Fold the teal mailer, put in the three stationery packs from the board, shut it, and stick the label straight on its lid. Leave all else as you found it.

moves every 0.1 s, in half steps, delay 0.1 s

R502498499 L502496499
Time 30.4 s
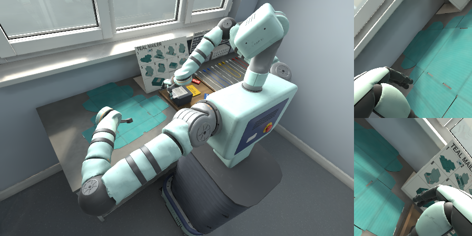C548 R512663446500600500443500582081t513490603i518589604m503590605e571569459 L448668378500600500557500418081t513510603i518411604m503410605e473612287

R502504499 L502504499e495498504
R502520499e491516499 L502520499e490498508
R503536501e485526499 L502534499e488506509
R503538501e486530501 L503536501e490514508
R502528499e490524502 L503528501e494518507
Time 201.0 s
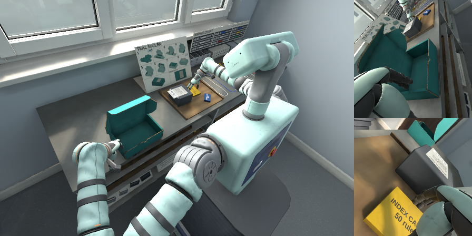C548 R560694498500600500419500442071t513497605i518580605m504581605e620640457 L465661339500600500482500402081t513511603i518411604m503411605e487623250

R503392499
R502382496
R497404485500506500500
R487438468500514500500
R474472434498530499500
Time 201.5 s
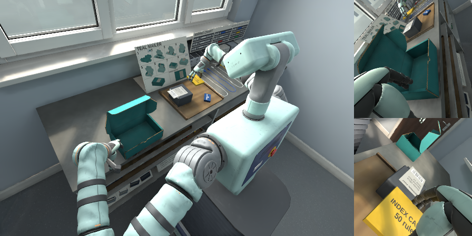C548 R559667496500600501417501445071t513497604i518580606m504581605e627631461 L465661339500600500482500402081t513511603i518411604m503411605e487623250

R460494401497546501500
R453506384499552502500
R452508381499552502500
R452510381499552502500
R452510381499552502500e485524494
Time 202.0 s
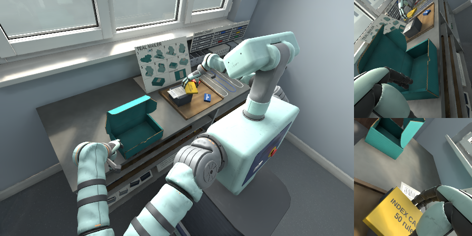C548 R547667468501600501401502486071t513497604i518580606m504581605e639633457 L465661339500600500482500402081t513511603i518411604m503411605e487623250

R451510380499554502500e459534496
R451508383499554502500e432540495
R451506383499554502500e410544490
R451508383499554502500e388546481
R451508383499554502500e370546467
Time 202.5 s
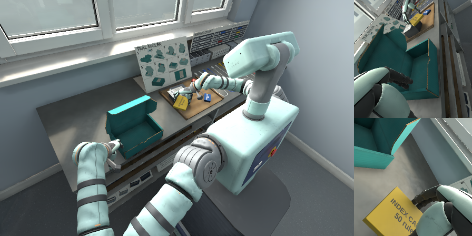C548 R535670439501600501405501531071t513497604i518580606m504581605e625642456 L465661339500600500482500402081t513511603i518411604m503411605e487623250

R453506384499554502500e360544448
R450504387499550502500
R443504390501542503500e363514425
R428502402504526505500e375484433
R414498415506512506500e386456446
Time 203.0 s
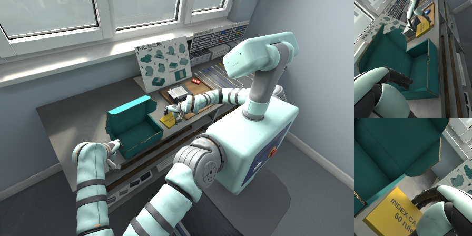C548 R520673407500600500430500571071t513497604i518580606m504581605e588652440 L464661339500600500482500402081t513511603i518411604m503411605e487623250

R405498428505504507500e401452443
R400502444508500511500e420462437
R405510483514500517500e446464457
R414514520518500521500e465464481
R447508526512498516500
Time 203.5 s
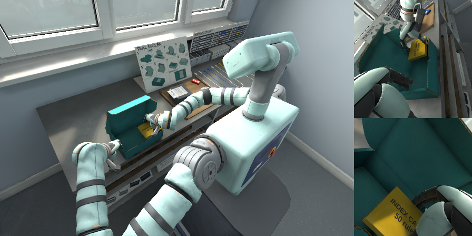C548 R491675391491599512434485574071t513497604i518580606m504580605e563641424 L464661339500600500482500402081t513511603i518411604m503411605e487623250

hold
hold
hold
hold
hold
